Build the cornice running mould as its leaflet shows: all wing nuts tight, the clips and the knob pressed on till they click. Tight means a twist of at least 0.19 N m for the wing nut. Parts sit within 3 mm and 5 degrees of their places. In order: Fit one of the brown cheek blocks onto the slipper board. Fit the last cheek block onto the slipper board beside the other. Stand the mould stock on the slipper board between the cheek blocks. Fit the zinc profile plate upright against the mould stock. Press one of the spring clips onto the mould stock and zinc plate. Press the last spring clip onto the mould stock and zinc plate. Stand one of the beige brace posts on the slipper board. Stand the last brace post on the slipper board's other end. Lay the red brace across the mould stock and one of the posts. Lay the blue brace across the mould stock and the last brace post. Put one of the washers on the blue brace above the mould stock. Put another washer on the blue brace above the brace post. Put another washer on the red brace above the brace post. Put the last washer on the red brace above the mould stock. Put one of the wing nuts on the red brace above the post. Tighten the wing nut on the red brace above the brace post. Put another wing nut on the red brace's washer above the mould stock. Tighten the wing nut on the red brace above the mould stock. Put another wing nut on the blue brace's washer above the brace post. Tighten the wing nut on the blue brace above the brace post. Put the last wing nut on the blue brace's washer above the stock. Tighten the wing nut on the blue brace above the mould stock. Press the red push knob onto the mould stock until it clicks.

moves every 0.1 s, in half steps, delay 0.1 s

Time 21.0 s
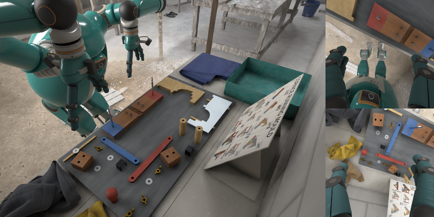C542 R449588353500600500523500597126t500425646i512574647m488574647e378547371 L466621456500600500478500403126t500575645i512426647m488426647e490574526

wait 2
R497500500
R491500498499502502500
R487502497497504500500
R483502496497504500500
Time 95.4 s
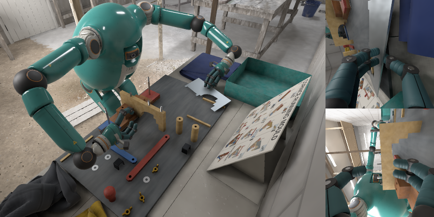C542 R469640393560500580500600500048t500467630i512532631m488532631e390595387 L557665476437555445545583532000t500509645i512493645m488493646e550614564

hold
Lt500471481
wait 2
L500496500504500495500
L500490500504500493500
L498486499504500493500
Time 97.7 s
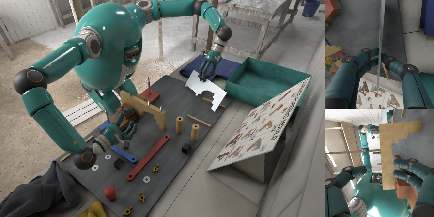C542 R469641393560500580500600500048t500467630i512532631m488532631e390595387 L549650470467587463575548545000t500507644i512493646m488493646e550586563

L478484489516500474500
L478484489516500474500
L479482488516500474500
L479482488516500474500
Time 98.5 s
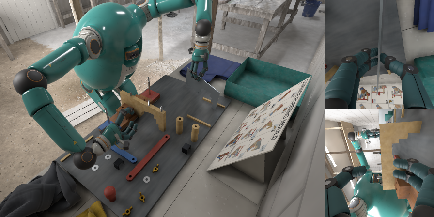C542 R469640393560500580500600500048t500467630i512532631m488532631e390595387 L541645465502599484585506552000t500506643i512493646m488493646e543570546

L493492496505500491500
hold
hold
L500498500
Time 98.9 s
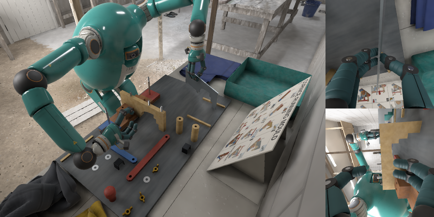C542 R469640393560500580500600500048t500467630i512532631m488532631e390595387 L539644465508599488586500552000t500506643i512493646m488493646e542568544

hold
L500494500498500499500t500475485m500525486
L500490500496500499500
L500482500493500502500
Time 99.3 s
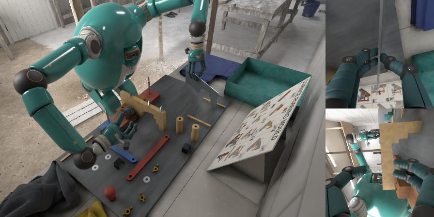C542 R469641393560500580500600500048t500467630i512532631m488532631e390595387 L539643465508599487586500552000t500506643i512493646m488493646e542568545

L500478503492500504500
L500476503490500502500
L502474501490500502500
L502474501490500502500
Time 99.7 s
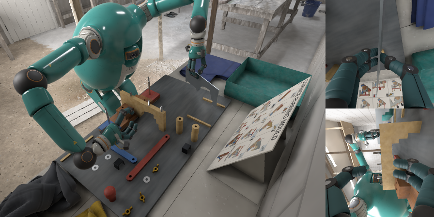C542 R469640393560500580500600500048t500467630i512532631m488532631e390595387 L540639465506598481586505552000t500506644i512493646m488493647e543567549

L500480503493500502500m500526485
L499488502
hold
hold
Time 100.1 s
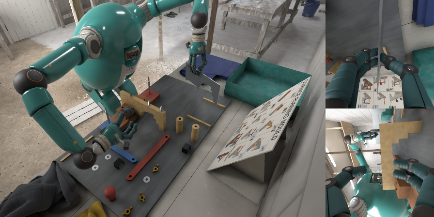C542 R469640393560500580500600500048t500467630i512532631m488532631e390595387 L540636465505597477585508551000t500506644i512493646m488493647e543566552

hold
L500482500
L500464500
L496446499
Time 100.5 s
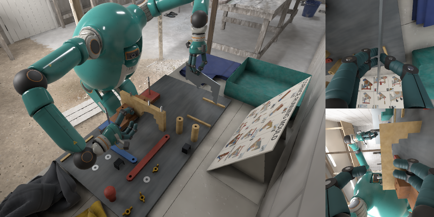C542 R469641393560500580500600500048t500467630i512532631m488532631e390595387 L540634465504597478585508551000t500506644i512493646m488493647e543565552

L490438494
L469436481498496499500
L448442469500492500500t500476486m500526484
L437450463500490500500
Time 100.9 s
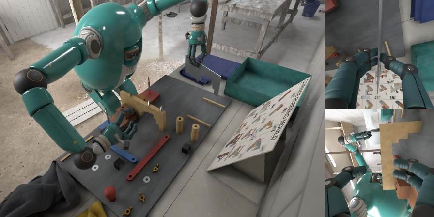C542 R469640393560500580500600500048t500467630i512532631m488532631e390595387 L535621462505597477584508553000t500506644i512493646m488493647e539559548

L434456460500490500500e465464455
L431456460500490500500e461464454
L431456460500490500500e459468455
L431456460499490502500e458472454
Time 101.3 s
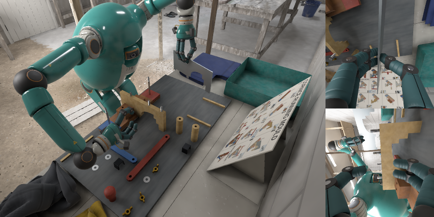C542 R469641393560500580500600500048t500467630i512532631m488532631e390595387 L520611453506597478580508559000t500506644i512493646m488493647e531552538

L433456462499490502500
L433456462498492499500
L431458460498492499500
L431464458500490500500
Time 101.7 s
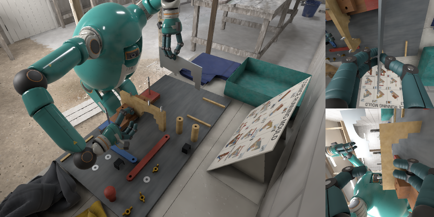C542 R469640393560500580500600500048t500467630i512532631m488532631e390595387 L505602445507597479576509565000t500506644i512493646m488493647e520546528

L428472458499488502500
L427484457499488502500
L425498455500490500500
L424506454498490499500
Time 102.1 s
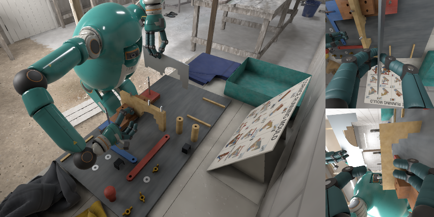C542 R469640393560500580500600500048t500467630i512532631m488532631e390595387 L490598435508598480570509571000t500506644i512493646m488493647e507545516

L425506455498490499500
L425506455499490502500
L427512457499490502500i500524486m500527483
L440536465498490499500
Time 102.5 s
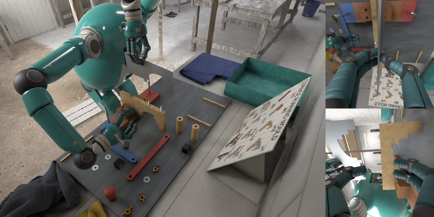C542 R469640393560500580500600500048t500467630i512532631m488532631e390595387 L473600425509598481564509577000t500506644i512493646m488493647e491548505

L457560474498492499500
L474576484
L485580490e486516486
R500500500 L491578495500498500500t500477487e480504493
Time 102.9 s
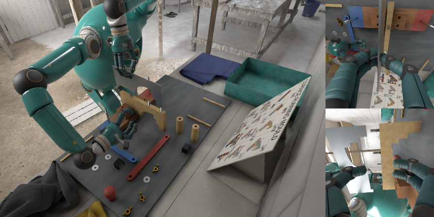C542 R469641393560500580500600500048t500467630i512532631m488532631e390595387 L464614420510598481560509579000t500507644i512493646m488493647e486554500

L497566497e481500495
L500550500e487500497
L502536501497500500500e493500496
L500518500e497500497
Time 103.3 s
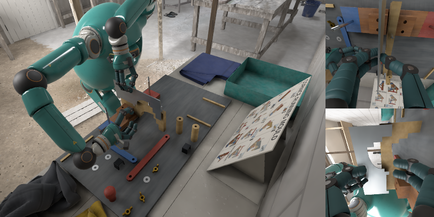C542 R469641393560500580500600500048t500467630i512532631m488532631e390595387 L463628420510598481560509580000t500507644i512493646m488493647e483555499

Le498498499
hold
hold
L508504506498502499500
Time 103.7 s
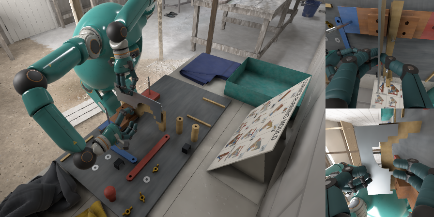C542 R469641393560500580500600500048t500467630i512532631m488532631e390595387 L463629419510598481559510580000t500507644i512493646m488493647e483555499

L515512513497504500500e512486510
L515510513e509486511
L509506508e503492505
L503506503e499496502
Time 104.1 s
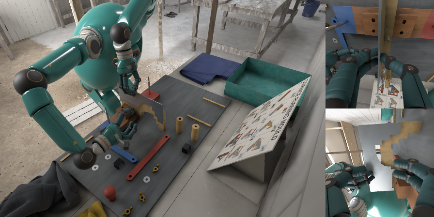C542 R469641393560500580500600500048t500467630i512532631m488532631e390595387 L466632421509597479561511579000t500507644i512493646m488493646e485553501

L502506501
L500508503
L500508500
L500508500
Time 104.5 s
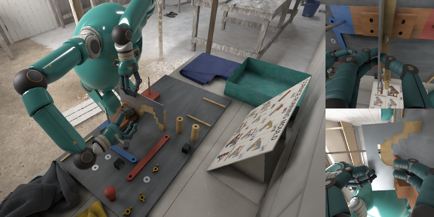C542 R469641393560500580500600500048t500467630i512532631m488532631e390595387 L466634422509597479561511579000t500507644i512493646m488493646e485553500

L500508500
hold
hold
hold
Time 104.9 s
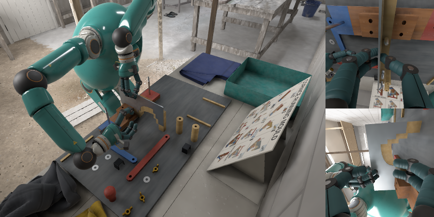C542 R469641393560500580500600500048t500467630i512532631m488532631e390595387 L466636422509597479561511579000t500507644i512493646m488493646e485554500

R511498515 L498502499t500477487m500527482
R522498529 L498508499501500498500
R530498536 L498512499503498497500
R532498537 L497510497
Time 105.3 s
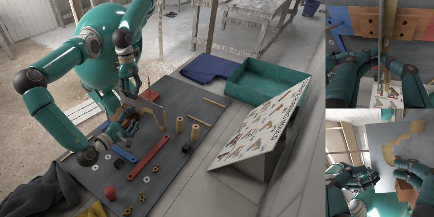C542 R472640397560500580500600500048t500467630i512532631m488532631e390595387 L466637421510598480561510579000t500507644i512493646m488494646e484555499

R529498537
R525496532 L500500500
R516496519
hold
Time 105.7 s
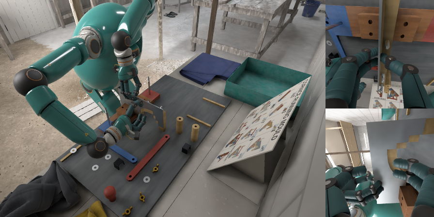C542 R478640405560500580500600500048t500467630i512532631m488532631e391595387 L465638421510598481560509579000t500507644i512493646m488494646e483556498

R500500500
hold
R502500501
R508502509
R514502520
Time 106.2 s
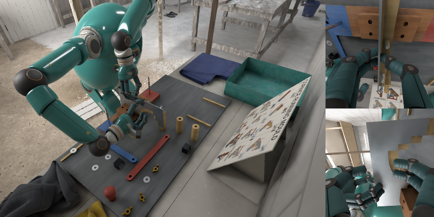C542 R478640405560500580500600500048t500467630i512532631m488532631e391595387 L465638421510598481560509579000t500507644i512493646m488494646e484556498

R513500519
R510500513
R508500509
R506500508
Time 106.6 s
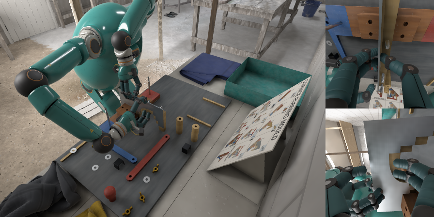C542 R481640409560500580500600500048t500467630i512532631m488532631e391596387 L465638421510598481560509579000t500507644i512493646m488494646e484556498

hold
hold
Rt500503500i500496500m500496500
Rt500504500m500495500
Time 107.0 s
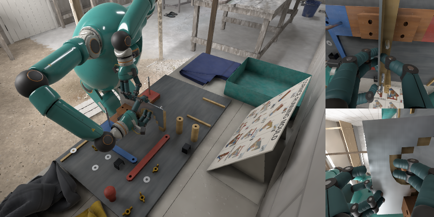C542 R482640410560500580500600500047t500467630i512531631m488532631e391596387 L465638421510598481560509579000t500507644i512493646m488494646e484556498

Ri500495500
Rt500506500i500495500m500495500
Rt500505500i500495500m500495500
Ri500495500m500499500 Lt500478488m500528481
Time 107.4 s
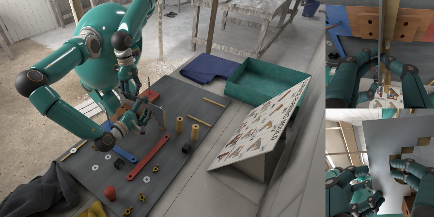C542 R482640409560500580500600500036t500473630i512525631m488527631e391596387 L465638421510598481560509579000t500507644i512493646m488494646e484556498

Rt500498500i500495500
Ri500495500m500500499
Ri500498500
Rt500507497i500495498m500494498
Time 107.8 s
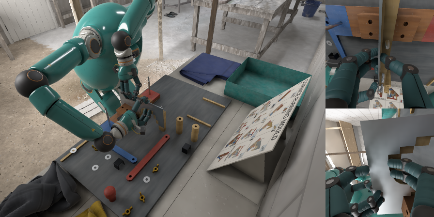C542 R482640409560500580500600500035t500472630i512521631m488527631e391596387 L465638421510598481560509579000t500507644i512493646m488494646e483556498

Rt500515493i500490494m500488495
Rt500521490i500485492m500483493
Rt500520490
Rt500521489i500483491m500482492
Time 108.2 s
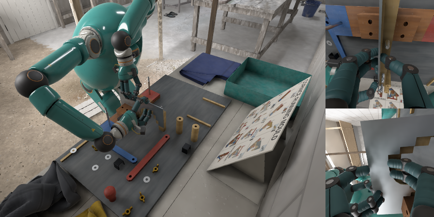C542 R482640409560500580500600500033t500473630i512521631m488526630e391596387 L465638421510598481560509579000t500507644i512493646m488494646e483556498

hold
hold
L500502500t500488495i500513494m500515492
Lt500499500i500501500m500500501
Lt500502500i500499500m500499500
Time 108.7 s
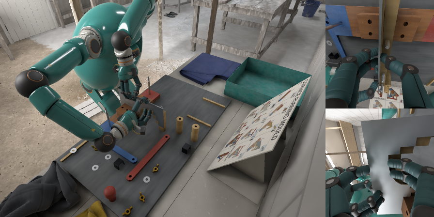C542 R482640409560500580500600500033t500473630i512522631m488526631e391596387 L465638421510598481560509579000t500508644i512493646m488493647e484556498

L500502500t500503500i500498500m500498500
Lt500504500i500497499m500497499
R502498501500500500500 Lt500509500i500492499m500491499
Lt500512501i500491500m500490500
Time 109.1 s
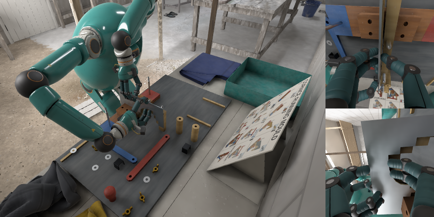C542 R482640409560500580500600500033t500473630i512522631m488526631e391596387 L465638421511598481560509579004t500511644i512489646m488489646e483555498

Lt500514501i500492501
R500498500 Lt500512502
Lt500510502
Lt500508502
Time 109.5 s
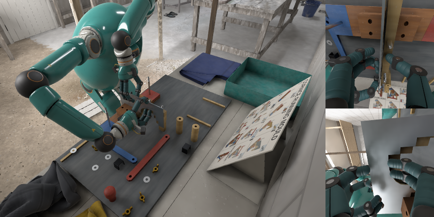C542 R482640410560500580501600499033t500474630i512522631m488526631e391596387 L465638421511597480560509579023t500522644i512482647m488481647e483555498

hold
hold
R500502500 L499484502t500515501i500490500m500491500
R500506500 L502462504502502501500t500516501
R499508502 L516444519502506501500t500505500i500492500
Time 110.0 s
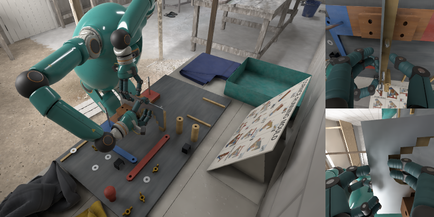C542 R482641409560500580501600499033t500474630i512522631m488526631e392597386 L465634421510598481561509579041t500534646i512475647m488476647e484554499

R499510502 L532444540503512500500t500496500
R502512501 L549462562504518498500t500493500
R502514501 L562482578507522498500e562454560
R502512501 L568494584508524499500
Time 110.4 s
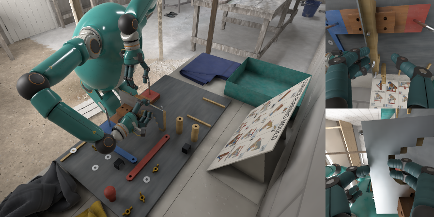C542 R482644410560500580500600499033t500474630i512522631m488526631e392599386 L477625436509598483572506569040t500530646i512472647m488472647e495544510

R500510500 L568496584508524499500
R500508500 L568496584508524499500
R502508501 L568496584508524499500
R502508501 L568496584508524499500e582508574
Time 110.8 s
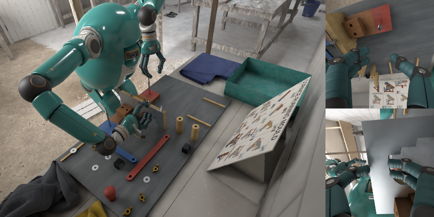C542 R482646410560500580500600500033t500474630i512522631m488526631e392601386 L491625452507599486583502556040t500530646i512472647m488472647e510539526

R502506501 L568496584507524501500e580518575
L568498584509524502500e575524579
L565496584510524501500e568530581
L567496582510524501500
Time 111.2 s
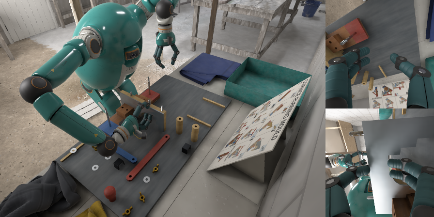C542 R482647410560500580500600500033t500474631i512522631m488526631e392602386 L506624471504599490592500540040t500530646i512472647m488472647e527544544

L568496581509524502500
L568496581507524501500
L567496582507524501500
L564496580509522502500
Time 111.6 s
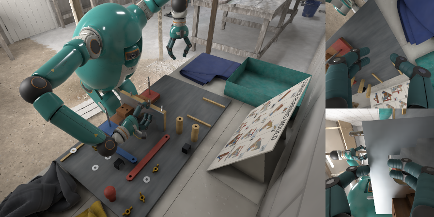C542 R482647410560500580500600500033t500474631i512522631m488526631e392602386 L521623489502600495597499523040t500530646i512472647m488472647e536549563

Rt500521487i500483492m500482493 L560498571509520502500e511516567
L547502556507518501500
L533504541504512501500
L518504523503506500500
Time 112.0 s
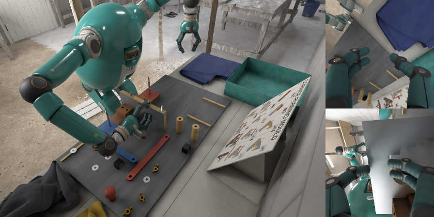C542 R482647410560500580500600500033t500474630i512522631m488526631e392602386 L532623502500600499599500510040t500530646i512472647m488472647e538553576

hold
hold
hold
Rt500516491i500487494m500486495
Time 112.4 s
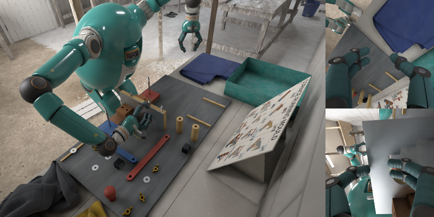C542 R482647410560500580500600499033t500474630i512522631m488526631e392602386 L532624503500600500600500509040t500530646i512472647m488472647e538553576

Rt500506497i500495498m500495498
Rt500499500i500501500m500501500
Rt500498500i500502500m500502500
Rt500496500i500504500m500504500
Rt500495500i500505500m500505500
Rt500495500i500508500m500505500
Rt500498499i500506499m500501499
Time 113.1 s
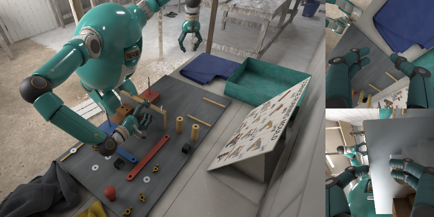C542 R482647410560500580500600500041t500470630i512526631m488530631e392601386 L532624503500600500600500509040t500530646i512472647m488472647e538553576

Ri500503499
hold
Rm500499500
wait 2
R492488491
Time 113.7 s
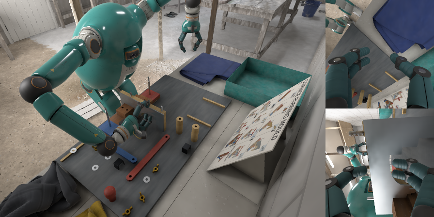C542 R482647410560500580500600500044t500468629i512530631m488530630e392602386 L532624503500600500600500509040t500530646i512472647m488472647e538553576

R486472483500498500500
R489444483494488498500
R496422486485474496500
R496428483474456494500
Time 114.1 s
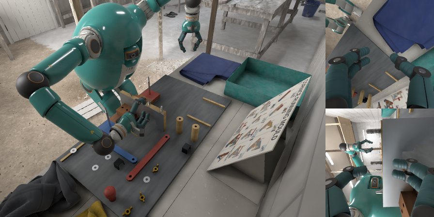C542 R479635407552504586502600494044t500468629i512530631m488530630e393595386 L532624503500600500600500509040t500530646i512472647m488472647e538553576

R493450481464444493500e553512487
R491468477455440494500
R491476479450442494500
R490480481441448495500
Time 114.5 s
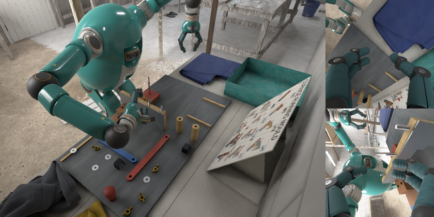C542 R476628402513532594515593466044t500468629i512530631m488530630e404598384 L532624503500600500600500509040t500530646i512472647m488472647e538553576

R489482483437452494500
R489480483434460494500
R487480484430468493500
R486482486427474491500
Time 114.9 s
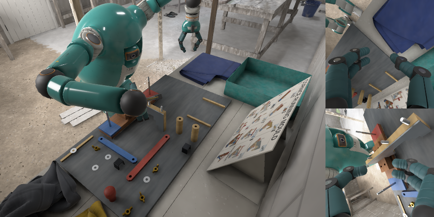C542 R473625398490574567533566432044t500468629i512530631m488530630e409592384 L532624503500600500600500509040t500530646i512472647m488472647e538553576

R486484486427482488500
R485484487429488485500
R485486487433494483500
R488494490446498486500
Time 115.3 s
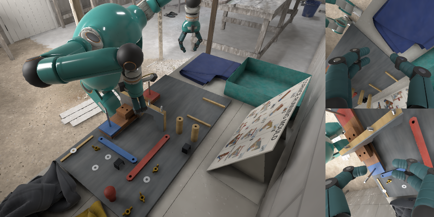C542 R470622394495598518545518413044t500468629i512530631m488530630e400582387 L532624503500600500600500509040t500530646i512472647m488472647e538553576

R491500495462500489500
R497502497481500495500
R498500499
hold
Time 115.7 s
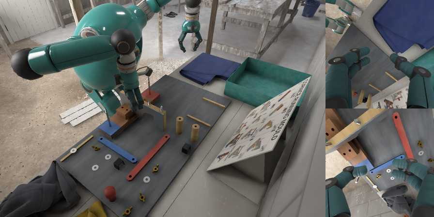C542 R469622392500600500546500411044t500468629i512530631m488530630e396579389 L532624503500600500600500509040t500530646i512472647m488472647e538554576

hold
hold
Rt500496506i500505506m500505506
Rt500485513i500519514m500519514
Rt500471517i500534516m500534516
